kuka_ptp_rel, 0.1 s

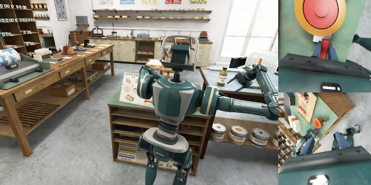R joints 74 85 -44 106 -58 90 54, 393 -337 320, 25 56 -79, -33 -72 -61, 70. L joints 95 29 -116 103 -91 46 -1, 449 41 27, 10 -32 -94, -96 -28 0, 22. Torso joints 375. Base. Camera -887 -224 786, 79 42 -44, 47 -88 1

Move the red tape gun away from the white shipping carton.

L: PTP_REL {A1 -0.01, A2 -0.33, A3 0.01, A4 -0.39, A5 0.47, A6 0.46, A7 -0.26}
L: GRIP(55.8)
